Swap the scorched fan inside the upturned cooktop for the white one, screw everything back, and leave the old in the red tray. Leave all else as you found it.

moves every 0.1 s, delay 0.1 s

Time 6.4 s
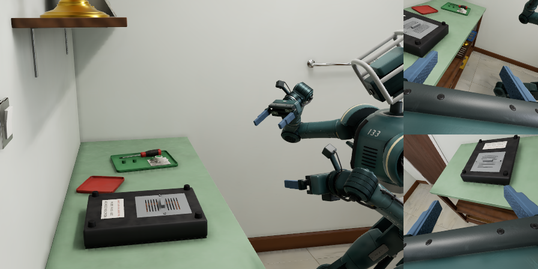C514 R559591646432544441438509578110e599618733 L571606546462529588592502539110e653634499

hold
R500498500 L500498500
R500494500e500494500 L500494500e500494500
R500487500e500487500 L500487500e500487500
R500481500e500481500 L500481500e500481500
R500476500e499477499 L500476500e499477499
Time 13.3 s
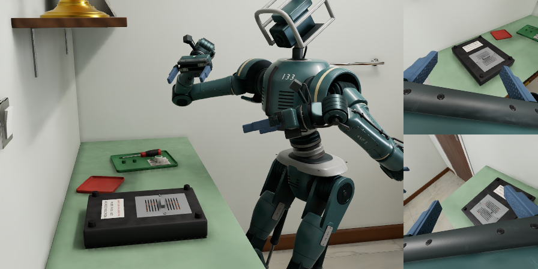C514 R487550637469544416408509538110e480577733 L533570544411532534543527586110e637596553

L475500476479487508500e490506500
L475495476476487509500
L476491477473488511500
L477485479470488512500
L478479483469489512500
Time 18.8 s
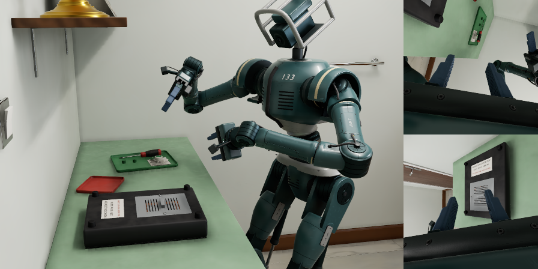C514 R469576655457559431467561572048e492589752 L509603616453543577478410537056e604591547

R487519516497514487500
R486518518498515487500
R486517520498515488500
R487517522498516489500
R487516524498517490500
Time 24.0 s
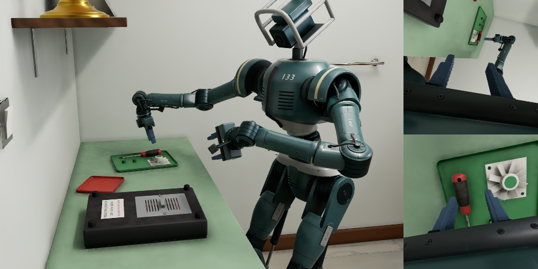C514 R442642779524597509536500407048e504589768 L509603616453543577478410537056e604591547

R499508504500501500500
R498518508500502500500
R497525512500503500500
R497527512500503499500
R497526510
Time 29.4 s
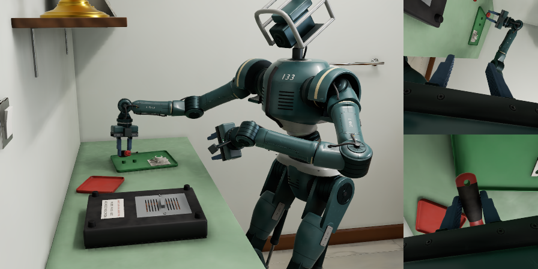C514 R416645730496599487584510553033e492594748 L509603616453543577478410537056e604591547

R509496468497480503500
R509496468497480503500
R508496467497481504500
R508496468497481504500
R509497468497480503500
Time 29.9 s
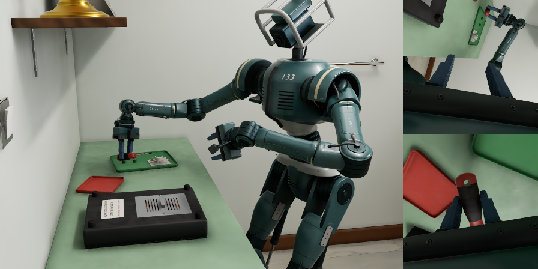C514 R420643715495598481563518576033e494597748 L509603616453543577478410537056e604591547

R509496468497481503500
R509496468497481503500
R509496468497481504500
R509496468497480503500
R509497468498480503500e497505485
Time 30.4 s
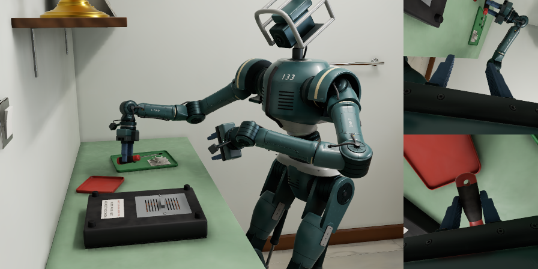C514 R425641697497596474528526592033e493599744 L509603616453543577478410537056e604591547

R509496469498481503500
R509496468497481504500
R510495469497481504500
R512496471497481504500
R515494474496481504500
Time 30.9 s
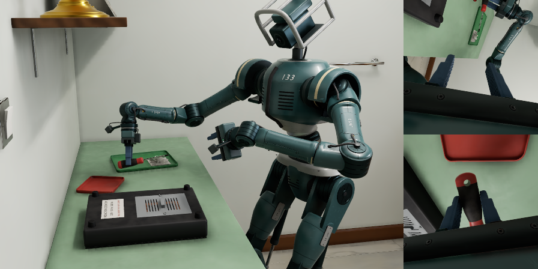C514 R429640681501595470496530595033e491600737 L509603616453543577478410537056e604591547

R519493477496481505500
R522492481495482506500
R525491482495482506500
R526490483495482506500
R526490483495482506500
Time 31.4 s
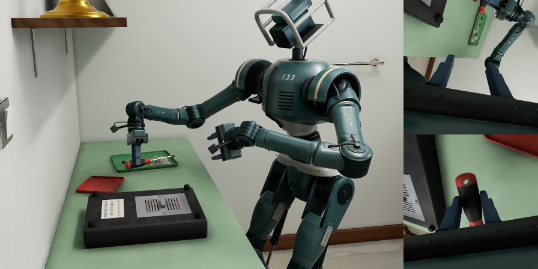C514 R440636668503593463459535584033e493602737 L509603616453543577478410537056e604591547

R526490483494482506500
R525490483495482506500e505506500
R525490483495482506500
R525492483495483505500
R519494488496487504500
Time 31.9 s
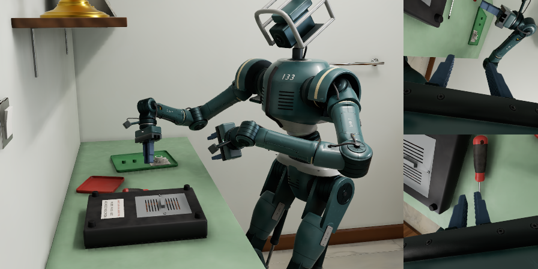C514 R452631660505590456433536565013e495605738 L509603616453543577478410537056e604591547

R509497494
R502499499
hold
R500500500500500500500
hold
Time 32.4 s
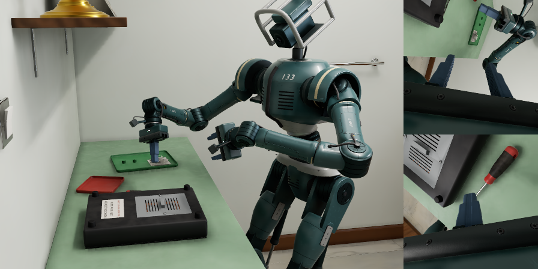C514 R458629656508588453422535553000e495605738 L509603616453543577478410537056e604591547

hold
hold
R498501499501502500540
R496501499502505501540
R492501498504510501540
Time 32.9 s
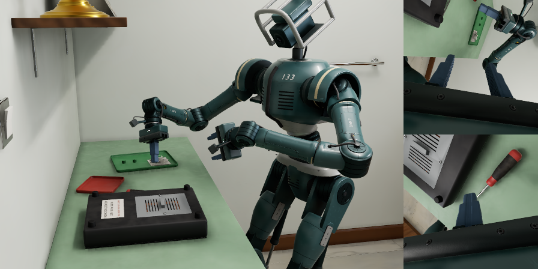C514 R458629656507588454423534553001e495605738 L509603616453543577478410537056e604591547

R489502497505514502538
R487503496506517502500
R487503497507518502500
R487502498507518502500
R487502499508518502500
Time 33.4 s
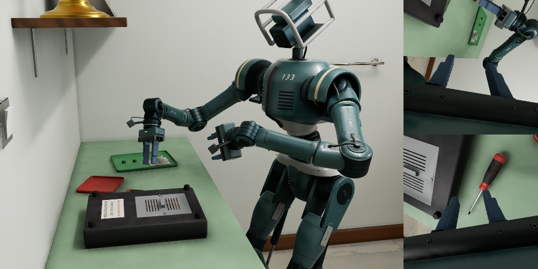C514 R453630654494592462438526574046e494605734 L509603616453543577478410537056e604591547

R487502499508519502500
R488502499507519502500
R490501500506518502500
R491501500507517502500
R491500500507517502500e493492487
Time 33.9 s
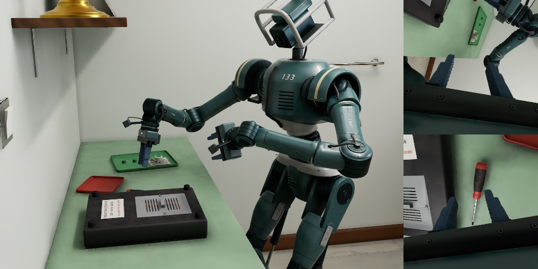C514 R446631654481596479465514593048e491604727 L509603616453543577478410537056e604591547

R492501501507518502500e490487490
R493505502506516502500e491486494
R494512502505513501500e493489495
R496521501504509501500e497495498
R498527501502505500500e501502500
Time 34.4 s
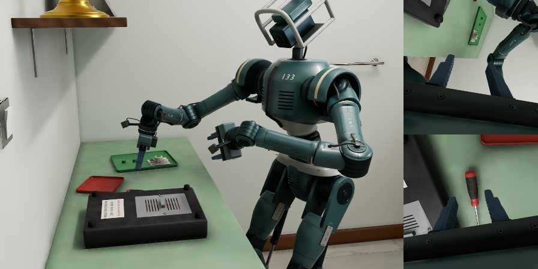C514 R442633654475597496493502600048e487598722 L509603616453543577478410537056e604591547

R499524500
R500517500500500500500
R500508500
R500504500
hold
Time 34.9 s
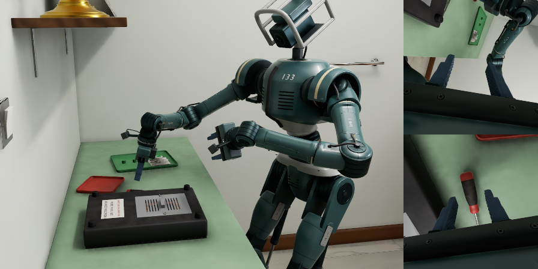C514 R442643654474597499497500600048e488600722 L509603616453543577478410537056e604591547

hold
hold
R500506499
R500514499
R499524498
R498530498
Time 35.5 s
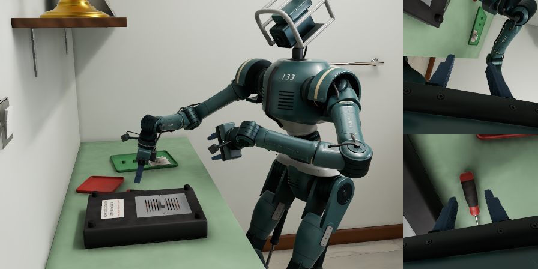C514 R442645654474597499497500600048e488601722 L509603616453543577478410537056e604591547

R498531498
R498525499
R499518499
R499511500
hold
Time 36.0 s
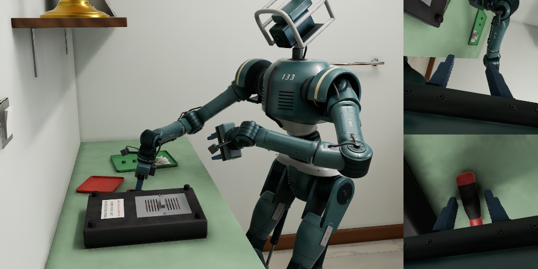C514 R441660653474597499497500600048e491604720 L509603616453543577478410537056e604591547

hold
hold
R500500500500500500460
R500500500500500500460
R500500500500500500460
